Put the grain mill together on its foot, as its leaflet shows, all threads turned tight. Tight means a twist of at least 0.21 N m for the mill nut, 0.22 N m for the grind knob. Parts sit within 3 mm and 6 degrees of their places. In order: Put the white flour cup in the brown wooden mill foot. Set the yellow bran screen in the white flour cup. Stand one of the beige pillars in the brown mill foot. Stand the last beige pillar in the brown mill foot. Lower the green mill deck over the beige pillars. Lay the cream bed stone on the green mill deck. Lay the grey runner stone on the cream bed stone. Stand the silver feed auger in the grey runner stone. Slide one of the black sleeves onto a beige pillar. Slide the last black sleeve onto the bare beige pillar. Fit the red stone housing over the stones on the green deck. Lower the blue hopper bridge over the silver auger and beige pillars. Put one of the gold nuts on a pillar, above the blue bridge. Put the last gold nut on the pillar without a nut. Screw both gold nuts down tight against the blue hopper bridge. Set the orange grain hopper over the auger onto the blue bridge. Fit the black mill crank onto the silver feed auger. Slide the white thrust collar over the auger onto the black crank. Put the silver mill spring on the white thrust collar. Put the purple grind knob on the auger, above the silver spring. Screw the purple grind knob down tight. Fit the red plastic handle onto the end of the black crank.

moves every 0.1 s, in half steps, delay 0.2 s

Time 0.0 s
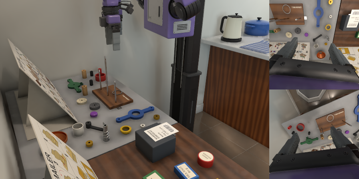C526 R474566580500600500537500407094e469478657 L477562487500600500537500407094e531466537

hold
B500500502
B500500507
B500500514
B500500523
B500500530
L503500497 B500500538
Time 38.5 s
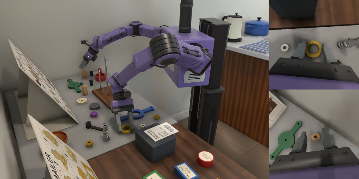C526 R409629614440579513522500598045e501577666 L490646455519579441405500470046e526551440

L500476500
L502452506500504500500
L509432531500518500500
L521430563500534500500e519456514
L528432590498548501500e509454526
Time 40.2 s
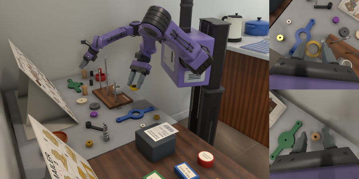C526 R409629614440579513522500598045e501577666 L496620513462578451421500562046e520533466

L430530620503562501500e437576536
L424534602503558501500e445582519
L428534586503550501500e455578511
L439528566503540501500e467566504
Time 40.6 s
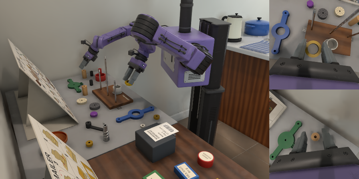C526 R409629614440579513522500598045e501577666 L487624534448579467447501585046e510541476

L454522550501530502500e476552504
L471514530501518502500
hold
hold
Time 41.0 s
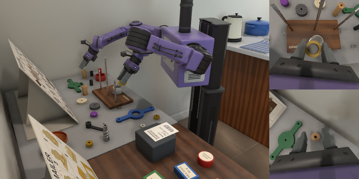C526 R409629614440579513522500598045e501577666 L478628544442579479467501595046e504552478

L498500501
hold
hold
L483506496
L470510491502502499500
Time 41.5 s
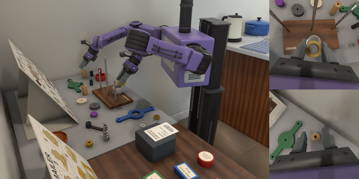C526 R409629614440579513522500598045e501577666 L476629546441579481470500595046e503554478

L460512489
L466510491
L478506494500500500500
hold
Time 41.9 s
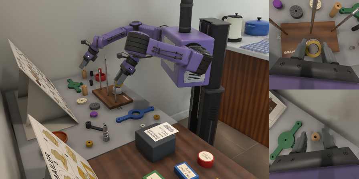C526 R409629614440579513522500598045e501577666 L472630545441579482470500595046e503556476

hold
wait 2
L500502500
L502506499
L502510499
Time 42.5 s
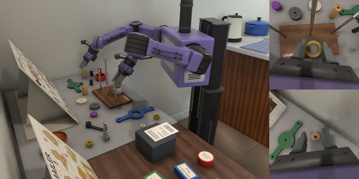C526 R409629614440579513522500598045e501577666 L470631544441579482470500595046e503557476

L502512499
L500512500e496512502
L500510500e496512502
L500508500e497508499
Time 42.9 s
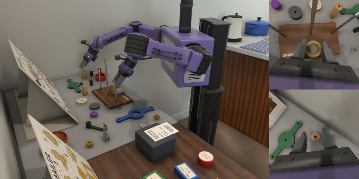C526 R409629614440579513522500598045e501577666 L470632544441579482470500595046e502557476

Le498504501
hold
hold
hold
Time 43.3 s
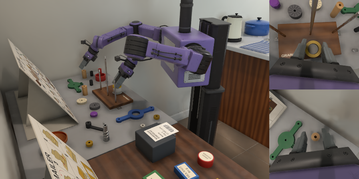C526 R409629614440579513521500598045e501577666 L470634544441579482470500595046e502559476

R498516501
R496532502
R496546502
R496548502
R498542501
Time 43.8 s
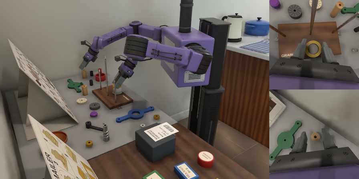C526 R409631614440579513522500598045e501577665 L470634544441579482470500595046e502559476

R500534500
R502520499
hold
hold
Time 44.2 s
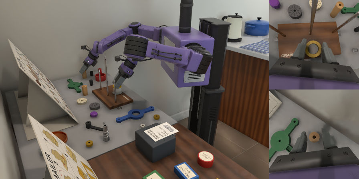C526 R408639614440579513522500598045e500579665 L470634544441579482470500595046e502559476

R500500500502500499460
R500500500502500499460
R500500500500500500460
hold
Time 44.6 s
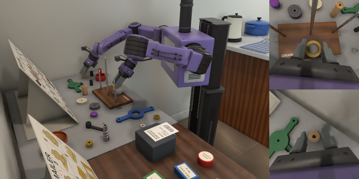C526 R408640614440579513522500598041e500579665 L470634544441579482470500595046e502559476

hold
hold
R500474500 L500500500500498500513
R499444498500498500500 L500496500
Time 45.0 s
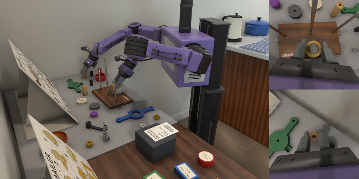C526 R408640614440579513522500598027e500579665 L470634544441579482470500595046e502559476

R500404496500496500500e510480509 L502476499
R505382491499494498500 L505450496
R509366490500492500500 L514420481502502499500e525458463
R510358487500492500500 L523400462501504497505e537450440
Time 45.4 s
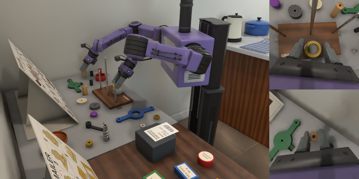C526 R408633614440579513521500598027e501577665 L470633544442579481469500595059e502558476

R509356485502490499500 L535390444501506497500e552446419
R506354484502490499500 L540386431500506496500e563450409
R507356486500490500500 L536394417500506496500e572464395
R508354488500490500500 L528404403501506493505e581484384
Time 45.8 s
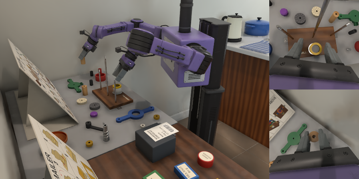C526 R409610612439579510516500599027e502571666 L473618539442580483471499596064e507551468

R509356485500490500500 L512428386501506493500e584512377
R512358482500490500500 L495452372501504493500e588538375
R522364466500490500500 L478476363499504494500e588560381
R535376450500488500500 L466492360499504494503e588572397
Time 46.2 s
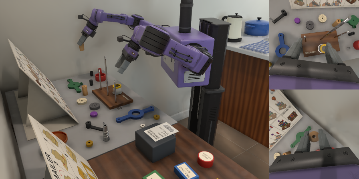C526 R411586610439579506510500599027e502564664 L478602525444581486475499597069e520547449

R555404426500488500500 L454498363499506494500e585574413
R571434406500488500500 L445502367e577566432
R582466393500488500500 L436502371500504496500e566556450
R586486387502488499500 L429502376500504496500e550546465
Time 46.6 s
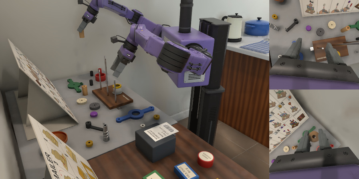C526 R416565603439579502503500600027e500556659 L473599503446584489478499598072e534558431

R588498386499490498500 L423500383500506496500e533536479
R588502386499490498500 L425500391500506496500e520528487
R590502385499490498500 L433500405498504496500
R590500385499490498500 L446500421499502498500
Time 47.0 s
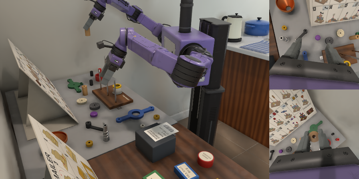C526 R430561585438579499497499600027e500549654 L462599482449585491481499598072e544566424

R592500384499490498500 L465500450499502498500
R590500385500490500500e493454433
R590500385500490500500e492456427
R590500385500488500500e496458419
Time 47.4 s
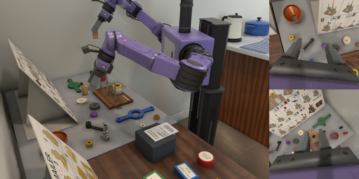C526 R444561566439579495492500600027e499542646 L452599468451587492483500599072e545569423

R590500385499488498500e501456417
R590504385499488498500e505458411
R586518387497490499500e505466411
R582538393498488501500e502478414
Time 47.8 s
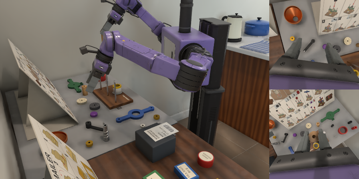C526 R459561546439579492486499599027e498534633 L451599467451587492484500599072e545569423

R570570409498488501500e492496425
R558598427500486500500e480512439
R540622450499488498500e470528456
R527634467499488498500e463540466
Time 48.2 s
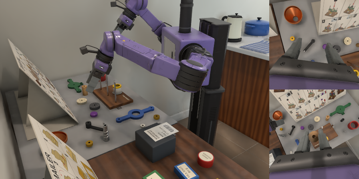C526 R473566528440579488480500598027e498529619 L451599467451587492483500599072e545569423

R518630477497490499500e465544474
R514618483498490501500e467542475
R512594488500492500500e475534478
R509570492500494500500e481526482
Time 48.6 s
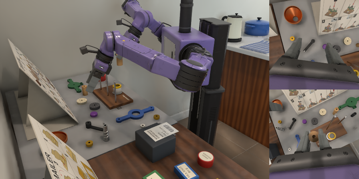C526 R478587521441579484473500596027e493535612 L451599467451587492483500599072e545569423

R507540495
R504520498
hold
hold
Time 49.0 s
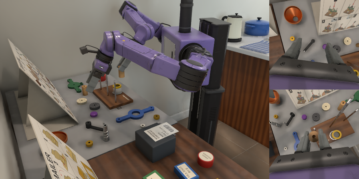C526 R480600519442579482470500595027e490539608 L451599467451587492483500599072e545569423

R500500500
hold
R488502497
R465506489
R450508485
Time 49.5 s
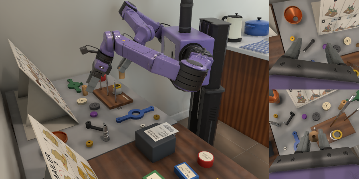C526 R480601519442579481470500595027e490540608 L451599467451587492483500599072e545569423

R446508482e485526496
R460506487e488522497
R477502492
hold
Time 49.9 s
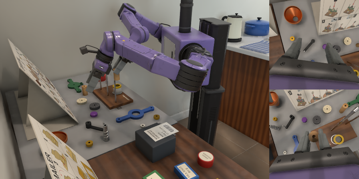C526 R473602517442579482470500595027e488542608 L451599467451587492483500599072e545569423

hold
hold
hold
R501502502
R501506502501500502500
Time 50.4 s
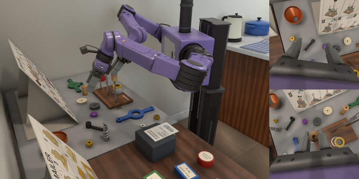C526 R471602516442579481470500595027e487544607 L451599467451587492483500599072e545569423

R501510502
R500512500
R500512500
R500512500
R501512502
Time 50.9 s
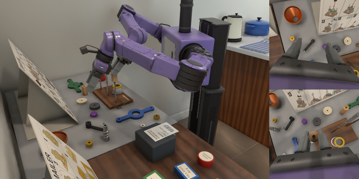C526 R471604516441579482470500595027e487544607 L451599467451587492483500599072e545569423

R501512502
R500512500
R500512500
R500510500
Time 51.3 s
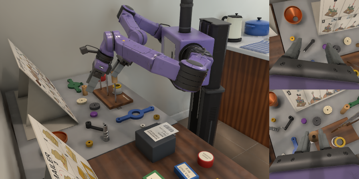C526 R471606516441579482470500595027e487545607 L451599467451587492483500599072e545569423

hold
hold
hold
R500526500e492516497
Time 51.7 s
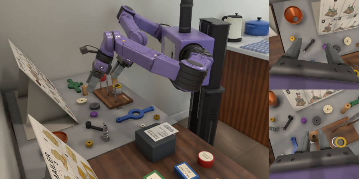C526 R471608516441579482470500595027e486545606 L451599467451587492483500599072e545569423

R500554500e485530491
R500588500e480542485
R500602500e481548480
R502606499e482546479
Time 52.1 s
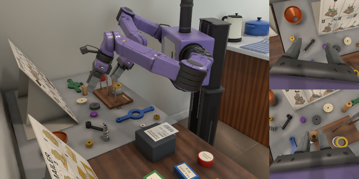C526 R471613516441579482470500595027e485547606 L451599467451587492483500599072e545569423

R503598501e484548479
R503578501
R503558501
R500534500
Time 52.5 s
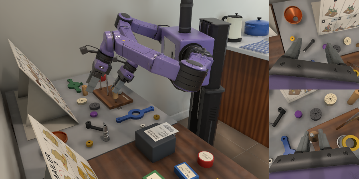C526 R471629516441579482470499595027e482555602 L451599467451587492483500599072e545569423

hold
R500504500
hold
hold
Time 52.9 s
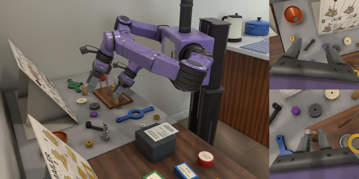C526 R471635516441579482470500595027e481559600 L451599467451587492483500599072e545569423

hold
R500500500499500498513
R500496500
R500476500
R500450500e506478513
R500416500e510464522
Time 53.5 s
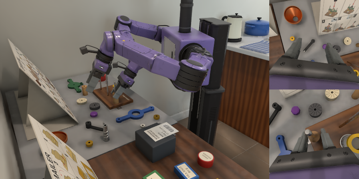C526 R471635516442579481470500595040e481559600 L451599467451587492483500599072e545569423

R501392502e515452529
R496372502500498500500e521442533
R492364501e524442531
R480362498500496500500e521452533
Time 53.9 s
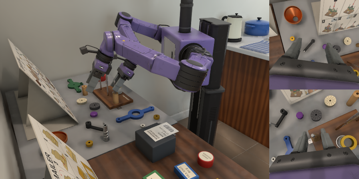C526 R471622516442579481470500595040e483554603 L451599467451587492483500599072e545569423

R469364498500492500500e518462531
R453368496500488500500e512476532
R440374498500484500500e506488530
R426384499500480500500e499504529
